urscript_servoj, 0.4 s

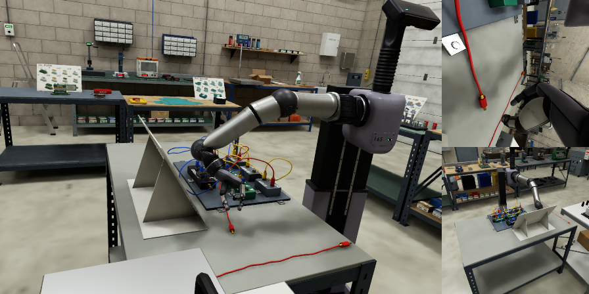R joints 112 62 -46 54 65 -96 156, 303 -567 76, 67 0 -75, 0 100 0, 12, tips 12 22 104, 13 56 105, 5 37 62, -8 34 55. Torso joints 830. Base. Camera 1104 -745 503, -95 15 -29, 13 99 8
servoj([1.9622, 1.0883, -0.7953, 0.9394, 1.1274, -1.6834, 2.7147])
rq_move(217)
set_thumb([0.012, 0.022, 0.104])
set_index([0.013, 0.056, 0.105])
set_middle([0.005, 0.037, 0.062])
set_ring([-0.008, 0.034, 0.055])
set_torso([0.830])
set_base([0.000, 0.000, 0.0000])

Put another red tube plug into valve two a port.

servoj([1.8122, 1.1436, -0.6166, 0.8662, 1.1102, -1.6424, 2.7273])
set_ring([-0.008, 0.034, 0.056])
set_base([0.000, 0.000, 0.0001])
